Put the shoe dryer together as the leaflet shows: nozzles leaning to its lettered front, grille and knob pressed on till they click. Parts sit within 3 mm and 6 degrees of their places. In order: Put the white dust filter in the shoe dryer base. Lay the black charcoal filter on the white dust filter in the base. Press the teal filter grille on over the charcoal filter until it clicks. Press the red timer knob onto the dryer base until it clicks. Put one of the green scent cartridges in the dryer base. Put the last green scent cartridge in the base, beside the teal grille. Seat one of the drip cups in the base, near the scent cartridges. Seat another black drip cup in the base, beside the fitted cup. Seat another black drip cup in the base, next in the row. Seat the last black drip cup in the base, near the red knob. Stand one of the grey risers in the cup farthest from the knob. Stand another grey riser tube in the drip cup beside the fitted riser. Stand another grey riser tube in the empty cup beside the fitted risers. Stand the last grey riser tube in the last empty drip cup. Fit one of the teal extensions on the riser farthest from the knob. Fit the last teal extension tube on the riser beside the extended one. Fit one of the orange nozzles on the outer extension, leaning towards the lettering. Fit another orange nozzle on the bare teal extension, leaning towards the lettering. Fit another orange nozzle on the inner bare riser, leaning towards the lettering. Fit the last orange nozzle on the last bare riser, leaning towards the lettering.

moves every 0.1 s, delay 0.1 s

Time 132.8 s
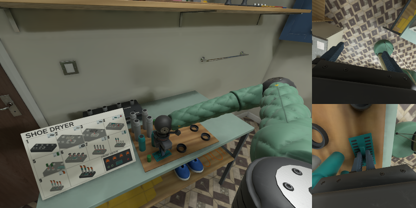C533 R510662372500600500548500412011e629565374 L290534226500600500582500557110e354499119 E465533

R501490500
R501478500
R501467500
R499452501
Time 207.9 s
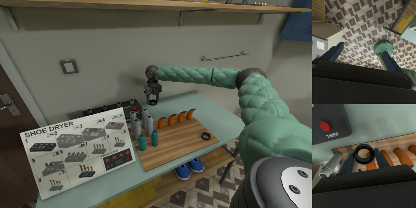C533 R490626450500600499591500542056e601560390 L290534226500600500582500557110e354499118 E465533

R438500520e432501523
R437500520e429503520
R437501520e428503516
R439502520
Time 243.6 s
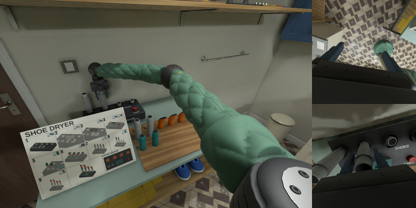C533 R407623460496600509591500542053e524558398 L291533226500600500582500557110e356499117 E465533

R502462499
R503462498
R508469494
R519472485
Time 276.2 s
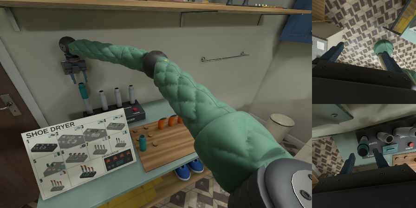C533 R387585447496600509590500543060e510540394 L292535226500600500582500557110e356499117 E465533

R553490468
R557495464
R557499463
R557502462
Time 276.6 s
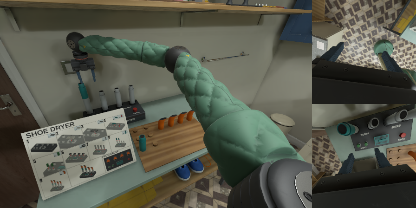C533 R408582432495599509590500543059e538539399 L292534226500600500582500557110e355499117 E465533

R557504462
R558506462e555504500
R558506463e551506498
R558506463e550508496
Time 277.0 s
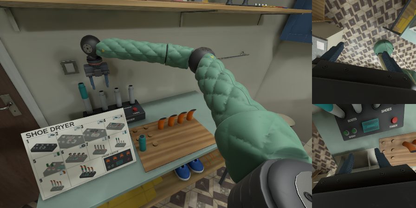C533 R432584416495599509590500543059e564541399 L291535226501600500582500557110e355499117 E465533

R558507463e550506493
R557507463
R558510462
R556514463
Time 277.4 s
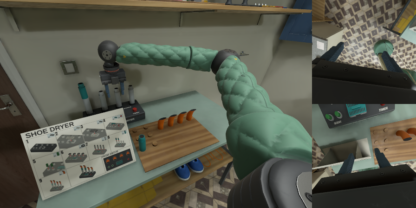C533 R456587400495599509590500543059e588544394 L291535226500600500582500557110e354499118 E465533

R553525466
R546536470e540516486
R536548477e531516488
R526557484
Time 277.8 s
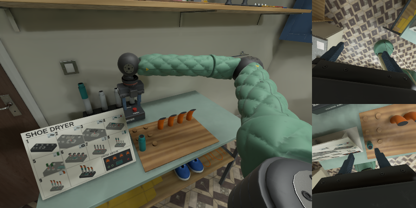C533 R476599386495599509590500543059e606550387 L290535226500600500582500557110e354499118 E465533

R515557491
R507551496500500500500
R503543498
R502535498
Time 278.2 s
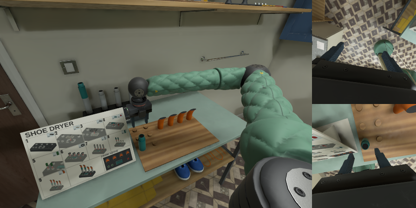C533 R481620383496600509591500543059e609557386 L290534226500600500582500557110e354499118 E465533

R502523499e495507502
R502515500e495502502
R502507500e495501502
Re497503501
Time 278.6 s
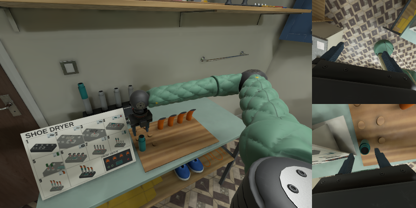C533 R481633382496600509590500543059e609561386 L290535226500600500582500557110e354499118 E465533

hold
hold
R501509501
R501515502
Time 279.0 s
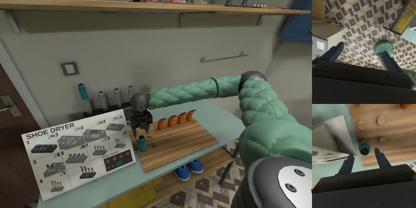C533 R481635382496600509591500543059e608563386 L290536226500600500582500557110e354500118 E465533

R502524501
R502531501
R501533500
R501528500
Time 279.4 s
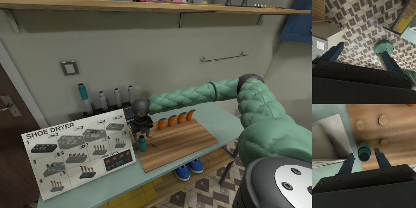C533 R481646383496600508591500543059e607568387 L290536226500600500582500557110e354500118 E465533

R501522499
R501516499
R501511499
R502507500
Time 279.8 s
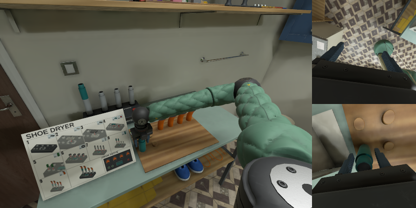C533 R481655383496600509590500543059e606571387 L290536226500600500582500557110e354500118 E465533

R502504500
hold
R501499500
R501499500501501500470
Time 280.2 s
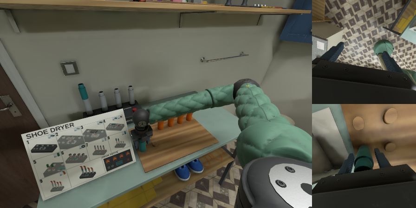C533 R481658383496600509590500543059e606572387 L290536226500600500582500557110e354500118 E465533

hold
R501499500500500500500
hold
hold
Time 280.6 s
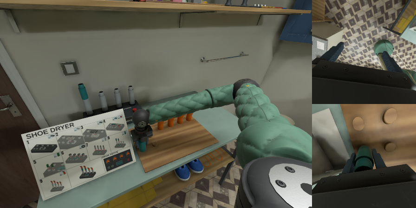C533 R481658383496599509591500542041e606572387 L290536226500600500582500557110e354500118 E465533

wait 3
R501495499
R501491499
R502489500
R502486500
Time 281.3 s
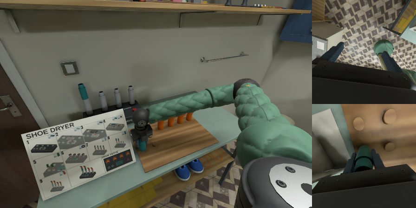C533 R481656383496599509591500542040e606571387 L290536226500600500582500557110e354500118 E465533

R501476500
R501464500
R501451500
R501441499e501478501
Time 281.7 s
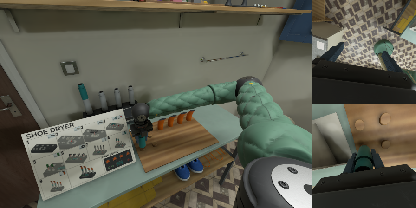C533 R481643383496599509591500542040e609566386 L290536226500600500582500557110e354500118 E465533

R501436499e501477501
R501434500e499478501 Le497498505
R500433502e497477502 Le497497506
R497435504e492479504
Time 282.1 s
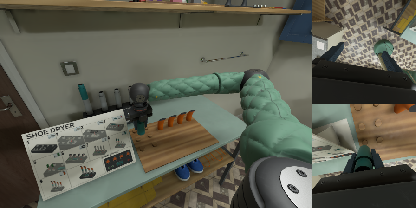C533 R481616383496599510591500542040e610556386 L290536226500600500582500557110e354500118 E465533

R490437511e484479507 Le496500505
R482442520e475478510
R472455530
R463466538
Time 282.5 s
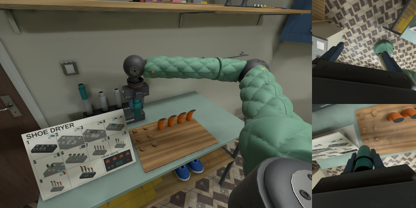C533 R475590390496600509591500542040e601546390 L290535226500600500582500557110e354500118 E465533

R458482543
R456492546e452494515
R457499546
R456500547
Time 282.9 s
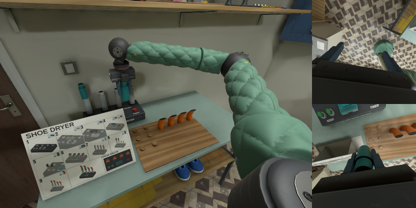C533 R459583406496600508591500542040e587544394 L290535226500600500582500557110e354499118 E465533

R455502547
R456502546e444501509
R455503548e441501507
R455504547e440501504
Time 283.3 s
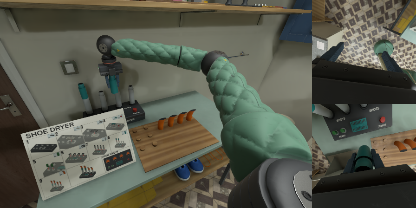C533 R440584426496600508591500542040e566544399 L291536226500600500582500557110e354500117 E465533

R456507546e439503501
R457506545e438503498
R462508541
R467510537
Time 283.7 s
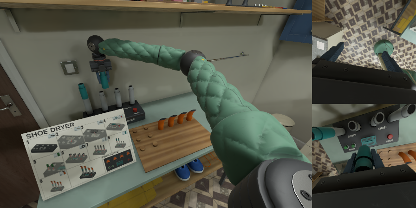C533 R419586449496600508591500542040e537544399 L291536226500600500582500557110e355500117 E465533

R474513529
R482514520
R492515511
R499513504
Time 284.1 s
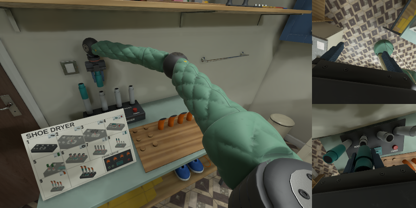C533 R408592460496600508591500542040e524547398 L291536226500600500582500557110e356500117 E465533

R503507501
hold
R502499500
hold
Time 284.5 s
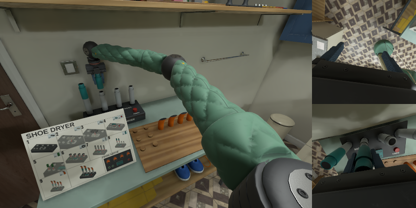C533 R408595460496599509591500542040e524548398 L291535226500600500582500557110e355500117 E465533

R501501499
R500506500
R499512500499500500500
R500514500
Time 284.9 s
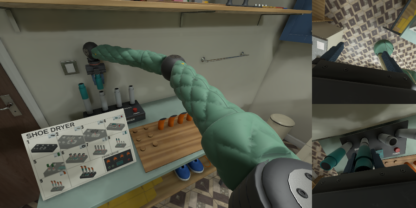C533 R407597461496600509591500542040e523549398 L291536226500600500582500557110e355500117 E465533

R501514500
R502511499
R502510499
R502509500
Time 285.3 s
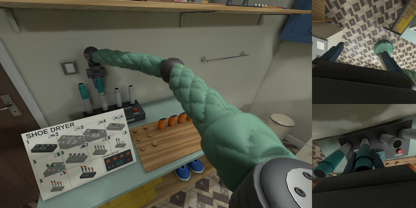C533 R407603460496600508591500542040e523551398 L291536226500600500582500557110e355500117 E465533

R502510500
R502509499
R502508499
R501504500
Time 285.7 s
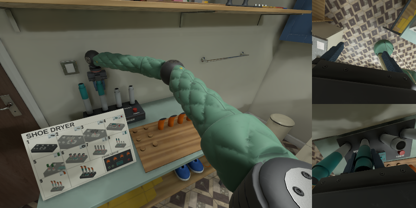C533 R407608460496600508591500542040e523554398 L291536226500600500582500557110e355500117 E465533

hold
hold
hold
R502499500
hold
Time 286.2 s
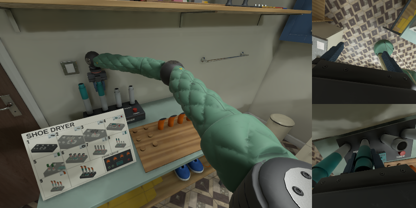C533 R407608461496600509591500542040e523554398 L291536226500600500582500557110e355500117 E465533

hold
hold
R502498499
hold
hold
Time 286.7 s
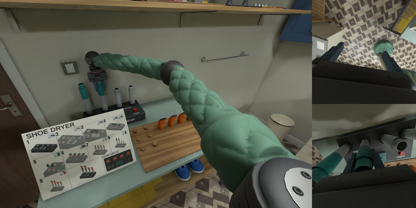C533 R407608461496600508591500542040e523554398 L291536226500600500582500557110e355500117 E465533

hold
hold
R502498499500500500513
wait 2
R501499500
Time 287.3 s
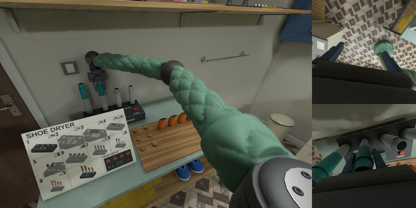C533 R407608460496600508591500542053e523554398 L291536226500600500582500557110e355500117 E465533

hold
hold
R502494500
R502486499
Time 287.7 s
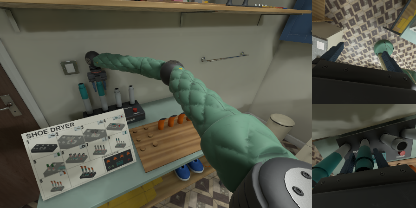C533 R407608461496600508591500542053e523554398 L291536226500600500582500557110e355500117 E465533

R502474499
R502462499
R503456499
R505457498
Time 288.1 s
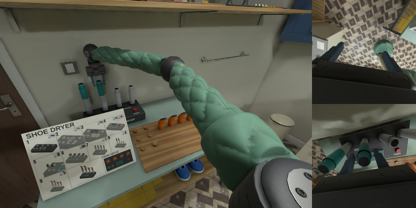C533 R407596460496600508591500542053e523549398 L291536226500600500582500557110e355500117 E465533

R515467495
R530479491
R545493487499501500506
R555503483
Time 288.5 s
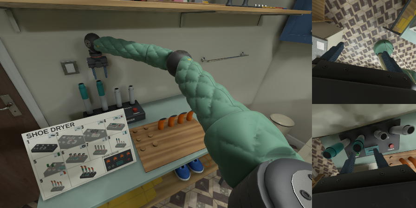C533 R419584457496600508591500542053e537543399 L292536226501600500582500557110e356500117 E465533

R560512481498501499500
R561516480498501499500
R558519479498501499500
R558522479497501499500e552513496
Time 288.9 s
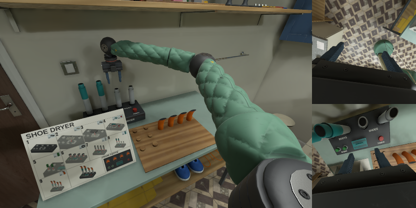C533 R442590448497600507592500540059e562548399 L291535226500600500582500557110e355500117 E465533

R559524480497502499500e553513493
R558524481e550511491
R558525480498501499500
R558525480497501499500
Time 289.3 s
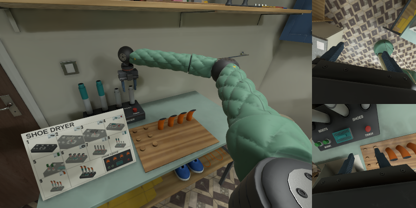C533 R467601440498600505592500538059e588552394 L291535226500600500582500557110e354500117 E465533

R556526481497501499500
R556528481497502499500
R554529482
R553529483
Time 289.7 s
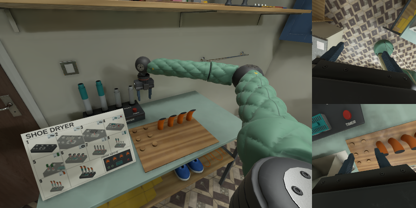C533 R490613431499600502593500536059e609558386 L290535226500600500582500557110e354500117 E465533

R549530484498501499500e538506480
R542529486
R532527489
R522526492
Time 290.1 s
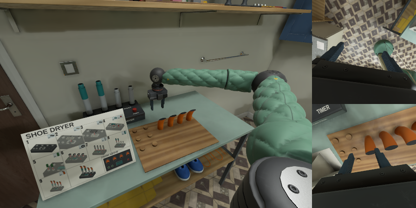C533 R507626426500600500593500536059e624560377 L290535226500600500582500557110e353500118 E465533

R513522495
R506515498
R502509499
R501503500
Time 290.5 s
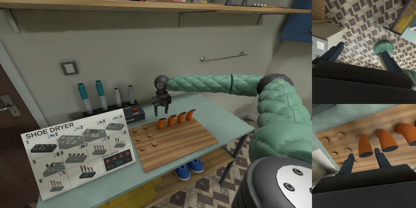C533 R511634424500600500593500536059e626562375 L290535226500600500582500557110e353500118 E465533

hold
hold
hold
R501495499500499500500
R501492500500497500500
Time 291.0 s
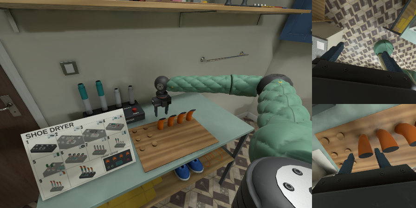C533 R511634424500600500593500536059e626562375 L290535226500600500582500557110e353500118 E465533

R502496500
R502503500500498500500
R501504499
hold
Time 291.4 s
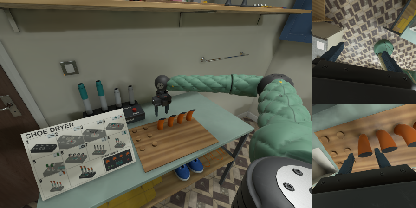C533 R511633424500600500592500539059e626562375 L290535226500600500582500557110e353500118 E465533

hold
hold
R501496500
R501494500500500501500
R501498500
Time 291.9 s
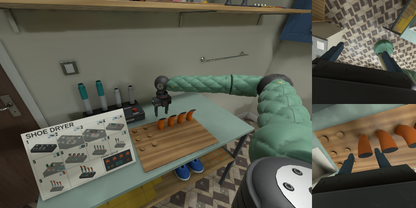C533 R511633424500600500592500539059e626562375 L290535226500600500582500557110e354500118 E465533

R501503500
R501504500
hold
hold
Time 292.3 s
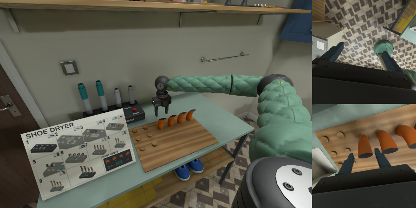C533 R511634425500600500592500539059e626562375 L290535226500600500582500557110e353500118 E465533

hold
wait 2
R501498499
hold
R501499499
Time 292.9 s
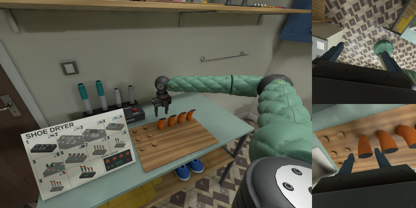C533 R511634425500600500592500539059e626562375 L290535226500600500582500557110e353500118 E465533

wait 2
R501507499501499500500
R501517499
R501528500
R501533500500500500500e491505506
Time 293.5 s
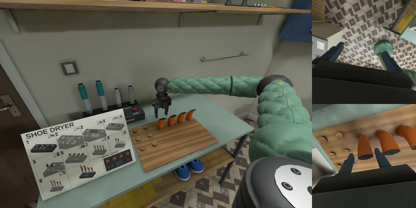C533 R511638424500600500592500540059e626563375 L290535226500600500582500557110e353500118 E465533

R501535499e491505506
R501531500e492508505
R502524499
R502518499
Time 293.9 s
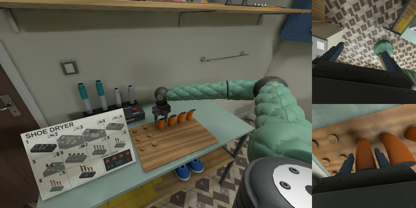C533 R511653424500600500592500540059e624566377 L290535226500600500582500557110e354500118 E465533

R501513499
R500508500
R500503500
hold
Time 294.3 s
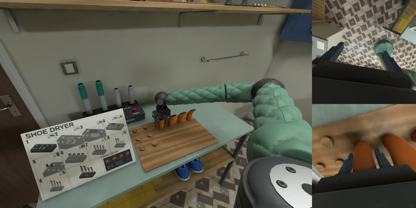C533 R511659425500600500592500540059e623568377 L290535226500600500582500557110e354500118 E465533

hold
R501499499500500500487
hold
hold
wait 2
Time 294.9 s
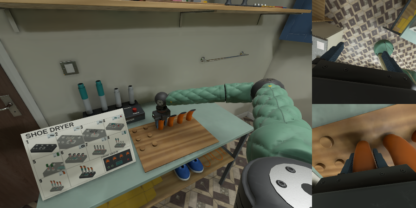C533 R511659424500600500592500540049e623568377 L290535226500600500582500557110e354500118 E465533

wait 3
R501495500
R501491500
R501489499
R501487499
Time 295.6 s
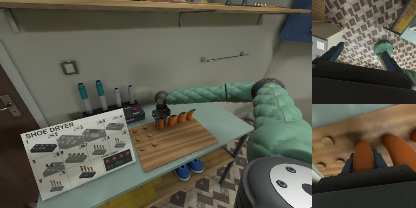C533 R511657424500600500592500540049e623567377 L290535226500600500582500557110e354500118 E465533

R499479500
R495470501
R482462503
R468457504
